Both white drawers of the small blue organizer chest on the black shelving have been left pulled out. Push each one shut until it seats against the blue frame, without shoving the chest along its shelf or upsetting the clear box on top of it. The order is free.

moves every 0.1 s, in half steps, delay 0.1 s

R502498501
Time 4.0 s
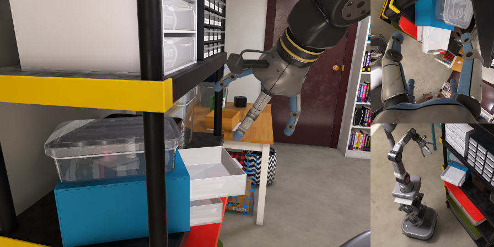C518 R529532371473577558549459577126t500427623i572500623m500572623r428500623e610498357

Rt500506503i497500501m500497501r503500501
Rt500526508i483500506m500483506r517500506
Rt500554507i465500509m500465509r535500509
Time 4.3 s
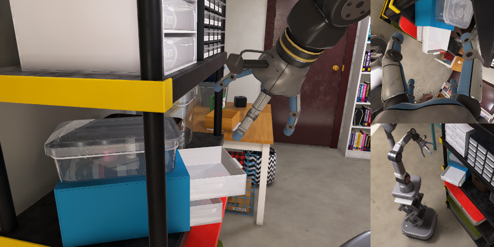C518 R529532371473577558549459577126t500428624i572500623m500572623r428500623e610498356

R504498500t500574494i454500507m500454507r546500507
Rt500571480i458500502m500458502r542500502
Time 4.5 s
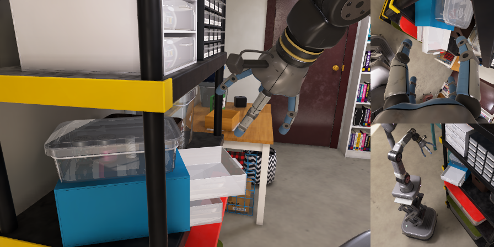C518 R529532371473577558549459577094t500452631i559500628m500559628r441500628e610498356

Ri472500499m500472499r528500499
Ri490500499m500490499r510500499
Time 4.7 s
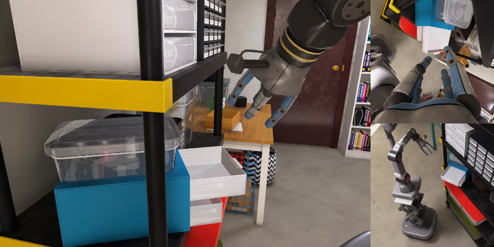C518 R529532371473577558549459577003t500510620i527500632m500527632r473500632e610498357

Ri498500499m500497499r502500499
Rt500500499i496500493m500493492r504500493
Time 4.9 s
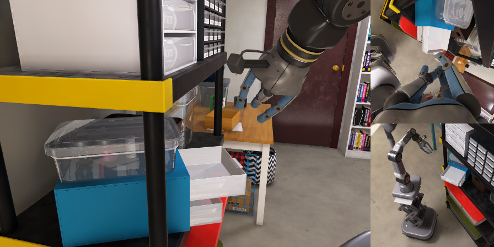C518 R529532371473577558549459577000t500518615i521500631m500524632r479500631e610498357

Rt500491505i494500479m500489478r506500479
Rt500482509i499500465m500495464r501500465
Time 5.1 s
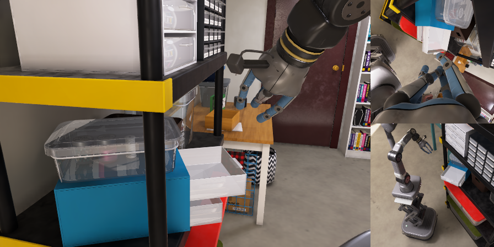C518 R529532371473577558549459577000t500518615i519500630m500523631r481500630e610498357

Rt500483509i504500469m500497467r496500469
Rt500486507i507500480m500496475r493500480
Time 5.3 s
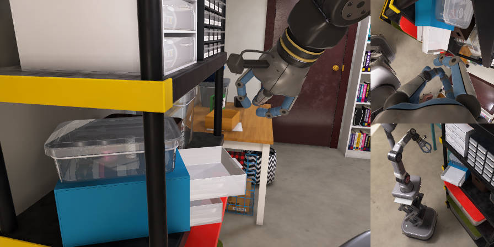C518 R529532371473577558549459577000t500515615i512500612m500522619r488500612e610498357

Rt500494502i503500491m500502489r497500491
Ri503500496m500503495r497500496
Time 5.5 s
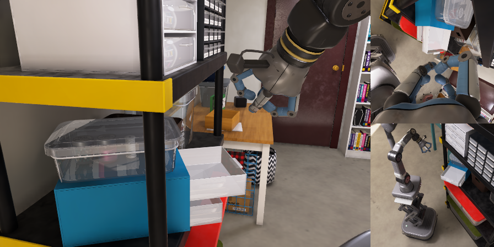C518 R529532371473577558549459577001t500502623i516500595m500517596r484500595e610498357

Rm500502497
R508502510496502502500
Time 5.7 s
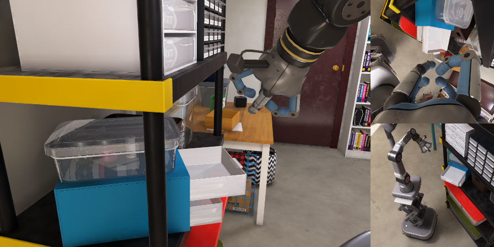C518 R529532371473577558549459577005t500500623i517500591m500518592r483500591e610498357

R517512522491504506500i501500500r499500500
R532524543484508511500
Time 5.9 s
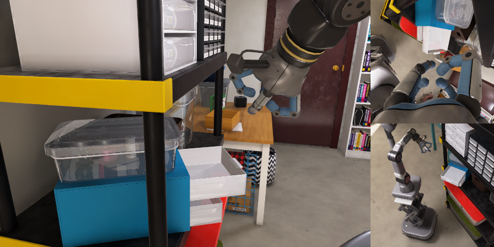C518 R529533371472577558549460577006t500500623i519500591m500519591r481500591e611498357

R545534564476512516500
R550540574471514520500
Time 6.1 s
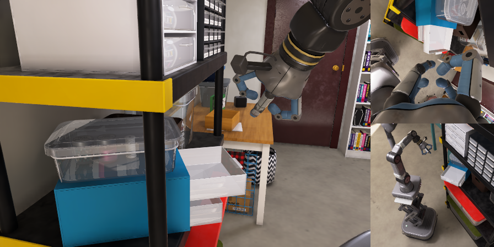C518 R532536376471579554553466578007t500500623i519500591m500520591r481500591e616498358

R548542575468514520500
R544542573469514519500
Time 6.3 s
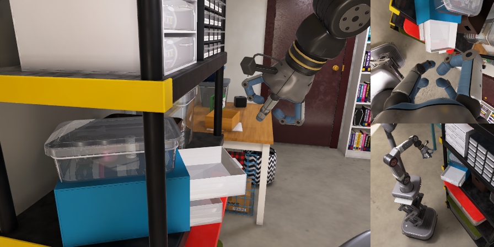C518 R538540384468582547559479578007t500500623i519500591m500520591r481500591e624499357

R542544573471514520500
R540544575471514520500
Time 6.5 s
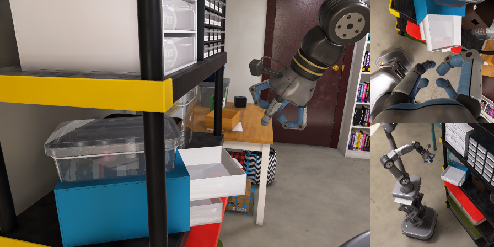C518 R542545391464585538564493577007t500500623i519500591m500520591r481500591e629501353

R540542575471516520500
R538542575469516519500
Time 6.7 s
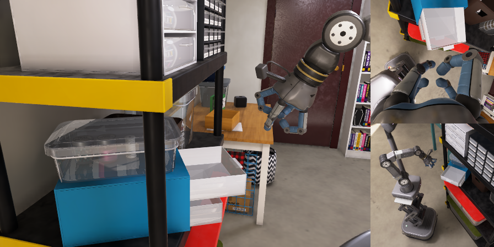C518 R546550399459586531568506573007t500500623i519500591m500520591r481500591e629501347

R536544574470514521500
R533544575472514522500
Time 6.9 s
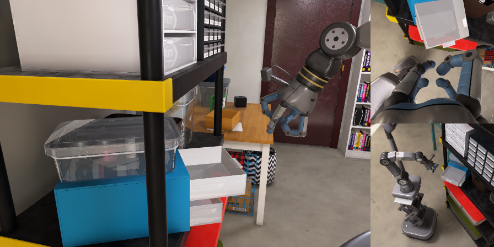C518 R551557409453586522571522566007t500500623i519500591m500520591r481500591e620500345

R532542574471514520500
R530542573471514520500
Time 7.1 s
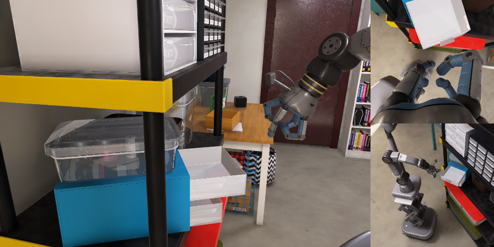C518 R554561415448584517572532561007t500500623i519500591m500520591r481500591e617499348

R528542572471514520500
R527544571472514518500
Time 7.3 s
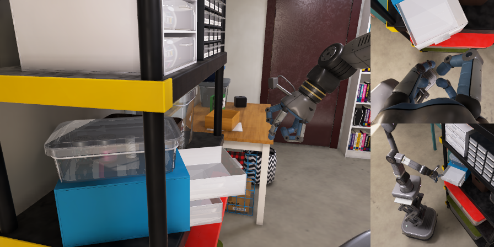C518 R557565423443581510572544553007t500500623i519500591m500520591r481500591e612498356

R522544570472514518500
R520544569471516520500
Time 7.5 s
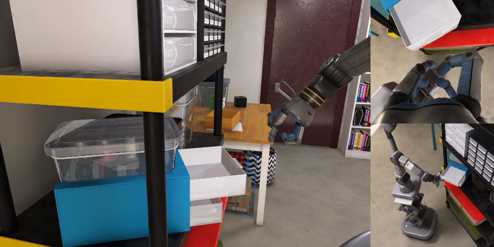C518 R560570431437578504571555544007t500500623i519500591m500520591r481500591e609499367

R520544569471516520500
R519544568471514520500
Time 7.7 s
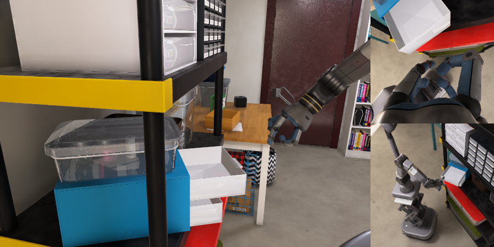C518 R562575439432573499569565533007t500500623i519500591m500520591r481500591e608502379

R517544567471514520500
R512538557476512516500
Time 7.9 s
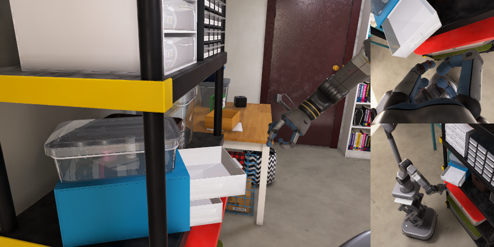C518 R564582448425566494564574519007t500500623i519500591m500520591r481500591e610510396

R509526539483510513500
R506514520490506508500
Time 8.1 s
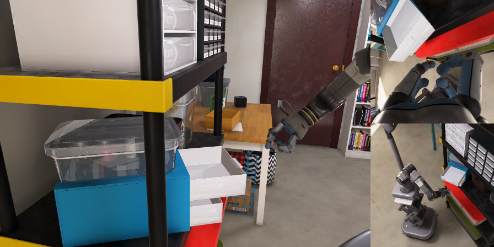C518 R565585453422562492561578511007t500500623i519500591m500520591r481500591e610513400

hold
hold
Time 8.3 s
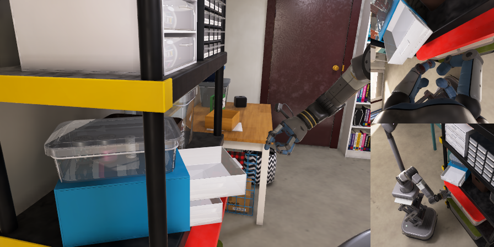C518 R565587456420559491559581506007t500500623i519500591m500520591r481500591e611516403

hold
R500498500
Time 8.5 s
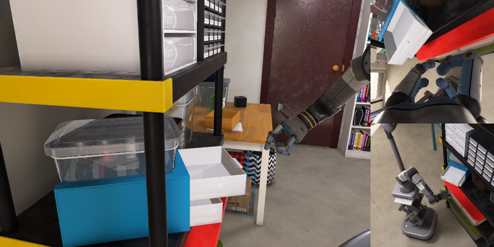C518 R565587456420559491558581506007t500500623i519500591m500520591r481500591e611516403

hold
hold
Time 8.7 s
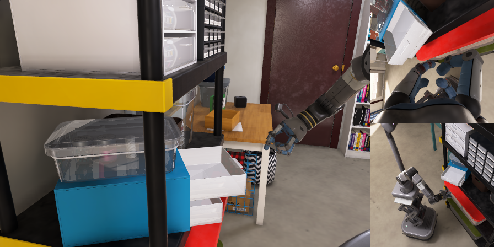C518 R565587456420559491558581506007t500500623i519500591m500520591r481500591e611516403

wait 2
R502496497
R503494495
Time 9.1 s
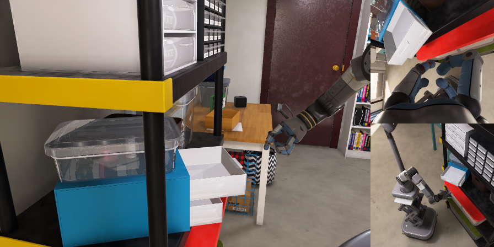C518 R565587456420559491559581506007t500500623i519500591m500520591r481500591e611516404

hold
hold
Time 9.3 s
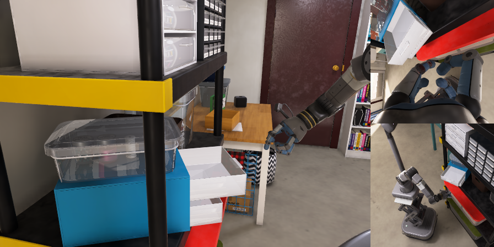C518 R565587456420559491559581506007t500500623i519500591m500520591r481500591e611516403

hold
R493500496
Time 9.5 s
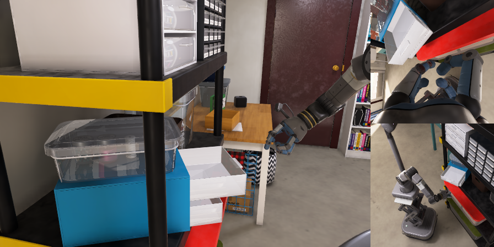C518 R565587456420559491559581506007t500500623i519500591m500520591r481500591e611516403

R480502494
R460504492500498500500
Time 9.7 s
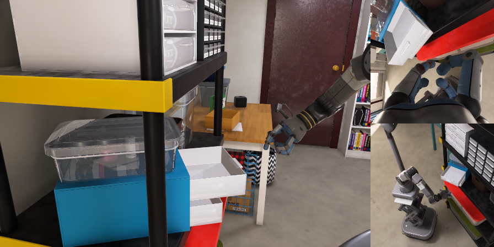C518 R563587455420559491558581506007t500500623i519500591m500520591r481500591e610516403

R444506488499498502500
R431508485501498503500
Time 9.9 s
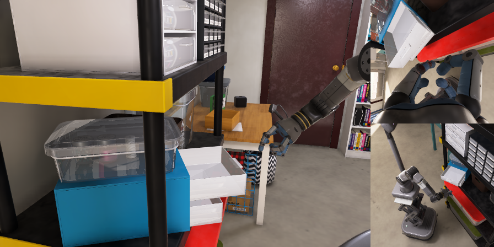C518 R559588455420559490558581507007t500500623i519500591m500520591r481500591e609516403

R429508486501498503500
R431506485500500504500
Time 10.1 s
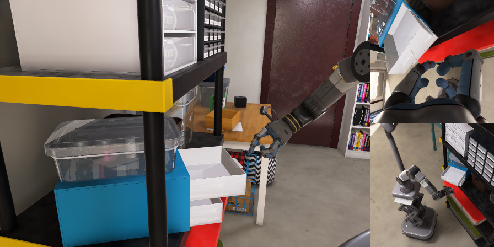C518 R551589453419558490558581507007t500500623i519500591m500520591r481500591e605516403

R436504486500500504500
R446502485
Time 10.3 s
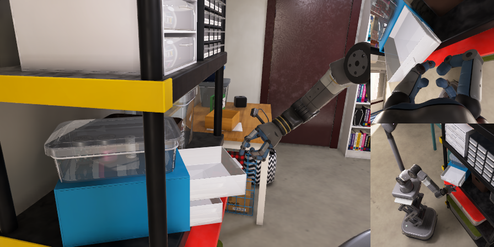C518 R541590451418556489556583507007t500500623i519500591m500520591r481500591e600517403

R455500489501500503500
R463498491500500504500
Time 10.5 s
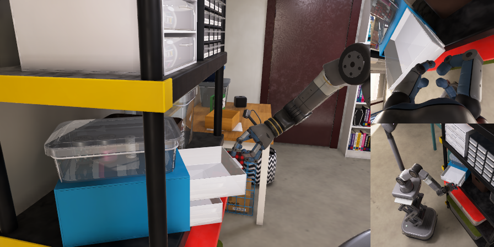C518 R536590450418556489555583507007t500500623i519500591m500520591r481500591e598518403

R467498493
R460498489501500503500
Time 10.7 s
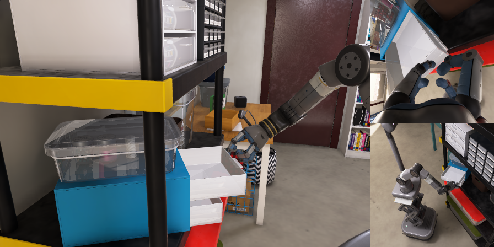C518 R533590450417555489555584507005t500501622i519500591m500520591r481500591e597518403

R447498486500500504500
R434500485500500504500t500497502
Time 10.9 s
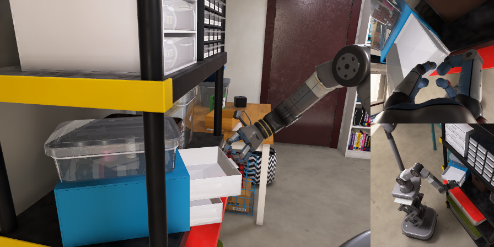C518 R526590449416554489553584507004t500502621i519500591m500520591r481500591e593519403

R428500483500500504500
R426498482500500504500t500496503
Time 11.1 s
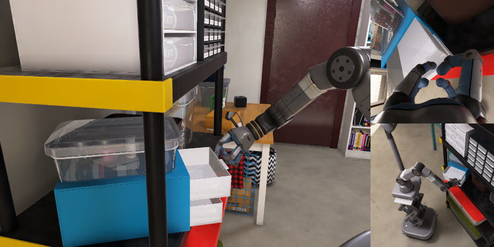C518 R520590447416553489552585507004t500502622i519500591m500520591r481500591e592520403

R429498482499502506500
R435498483t500495503
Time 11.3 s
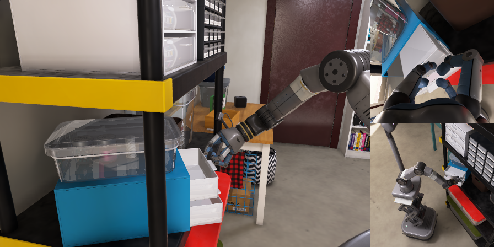C518 R512590446415551489551586506004t500503622i519500591m500520591r481500591e588521403

R443498486500500504500t500494503
R457498490
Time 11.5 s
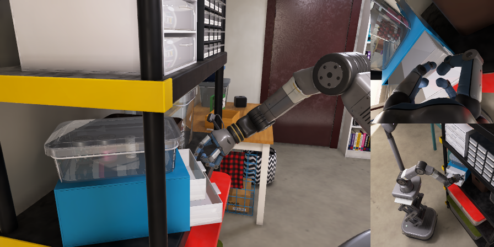C518 R504590444414550489549587506004t500502622i519500591m500520591r481500591e583523402

R470498491501500503500t500494503
R481496493t500494503
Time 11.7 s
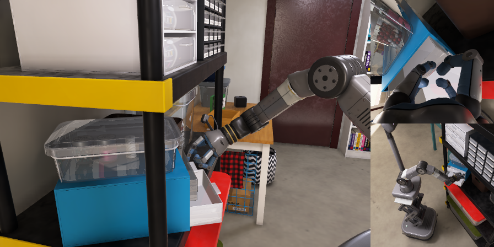C518 R500590443414549489549587506005t500502622i519500591m500520591r481500591e581524402

R489496495501500503500
R495496497t500494503
